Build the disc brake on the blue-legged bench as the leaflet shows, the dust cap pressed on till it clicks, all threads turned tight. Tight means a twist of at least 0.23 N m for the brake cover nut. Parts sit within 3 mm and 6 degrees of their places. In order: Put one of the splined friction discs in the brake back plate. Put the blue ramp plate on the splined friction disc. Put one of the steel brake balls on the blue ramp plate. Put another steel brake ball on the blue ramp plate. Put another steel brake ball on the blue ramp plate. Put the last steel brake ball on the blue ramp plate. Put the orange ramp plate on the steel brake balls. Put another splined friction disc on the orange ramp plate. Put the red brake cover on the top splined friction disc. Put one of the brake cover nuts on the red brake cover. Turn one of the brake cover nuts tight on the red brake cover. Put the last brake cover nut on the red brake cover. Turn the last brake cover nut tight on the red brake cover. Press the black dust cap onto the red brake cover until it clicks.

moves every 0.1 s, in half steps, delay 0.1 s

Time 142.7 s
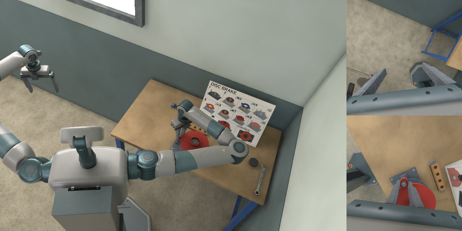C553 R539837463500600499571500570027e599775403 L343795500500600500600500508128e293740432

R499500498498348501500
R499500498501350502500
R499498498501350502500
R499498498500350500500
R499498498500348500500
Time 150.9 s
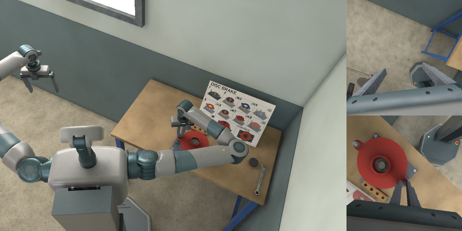C553 R539837463500600500401500488016e599776404 L343795500500600500600500508128e293740432

R501500497500628500500
R499500498500642500500
R498500497500648500500
R498500497500650500500
R496500497500652500500
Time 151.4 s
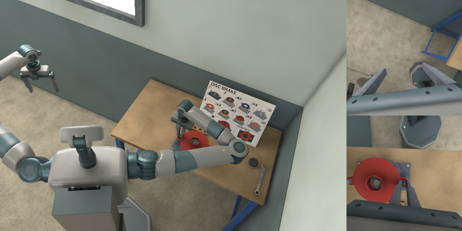C553 R539837463500600500420500560016e599776403 L343795500500600500600500508128e293740432

R496500497500652500500
R496500497500652500500
R496500500500650500500
R496500500500650500500
R496500500500650500500
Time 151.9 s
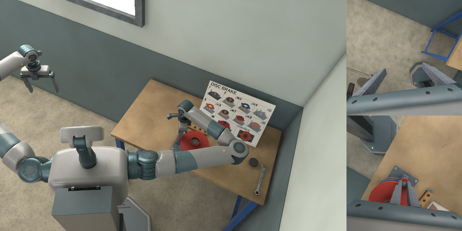C553 R539837463500600500522500598016e599776403 L343795500500600500600500508128e293740432

R497500502500650500500
R497500502500652500500e501498506
R497500502500652500500
R497500504502652499500
R497500504502652499500
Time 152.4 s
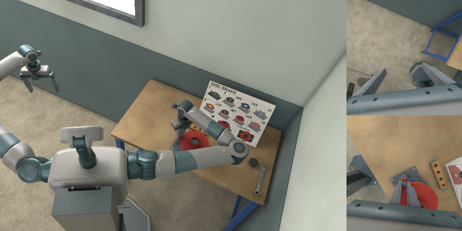C553 R539838462500600499591501541016e599776403 L343795500500600500600500508128e293740433

R497500504502650499500
R498500505502650499500
R500500504502650499500
R500500504502652499500
R500500504502652499500
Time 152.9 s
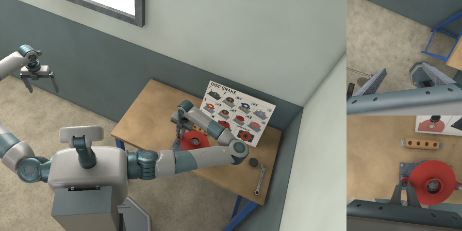C553 R538838462499600499582500442016e599775403 L343795500500600500600500508128e293740432

R502500503501652497500
R502500503501652497500
R502498503501648497500
R503498501501614497500
R503498501501568497511
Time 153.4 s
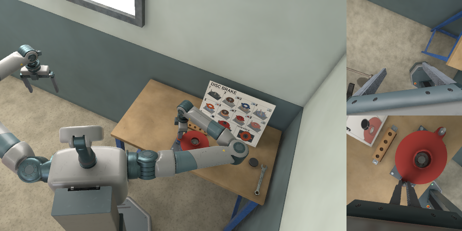C553 R538838463499600500492500400016e599776403 L343795500500600500600500508128e293740432

hold
hold
R499498498500504500500
R499498498500498500500
R499498498500464500500
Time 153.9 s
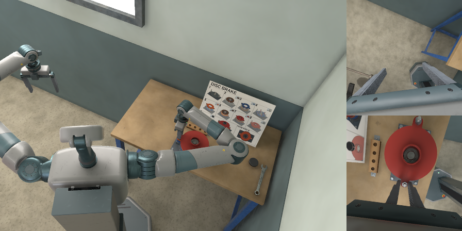C553 R539838463500600500462500407027e599776403 L343795500500600500600500508128e293740432

R499500498500418500500
R499500498500380500500
R499498498500360500500
R499498498500352500500
R499498498500350500500
